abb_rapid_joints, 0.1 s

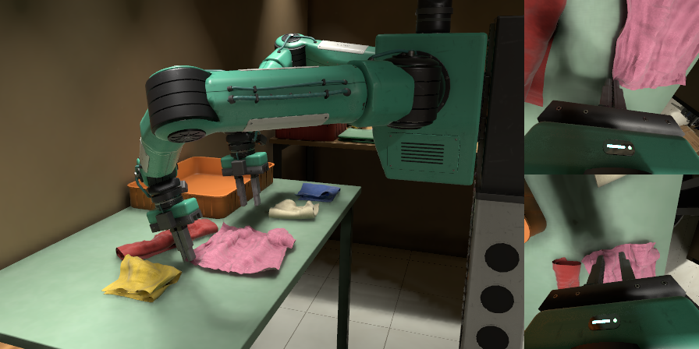R joints 99 9 -115 100 -76 65 -6, 468 43 89, -15 1 -99, -99 0 15, 27. L joints 92 44 -119 96 104 -75 -44, 524 270 23, -33 0 -94, -94 0 33, 2. Torso joints 638. Base. Camera -22 1191 489, 36 -90 -26, -93 -37 -1
T_ROB_R: MoveAbsJ [98.7,9.3,-115.1,100.4,-76.1,65.4,-5.7], vmax, fine, tool0;
T_ROB_R: g_MoveTo 27.3;
T_ROB_L: MoveAbsJ [91.5,43.6,-119.0,95.6,103.5,-74.7,-43.8], vmax, fine, tool0;
T_ROB_L: g_MoveTo 1.8;
Set_torso [637.9];
Set_base [0.0,0.0,0.0];

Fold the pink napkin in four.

T_ROB_R: MoveAbsJ [101.2,9.4,-115.9,109.2,-80.8,62.7,3.6], vmax, fine, tool0;
T_ROB_R: g_MoveTo 34.3;
T_ROB_L: MoveAbsJ [91.5,43.6,-119.0,95.5,103.5,-74.8,-43.8], vmax, fine, tool0;
T_ROB_L: g_MoveTo 3.4;
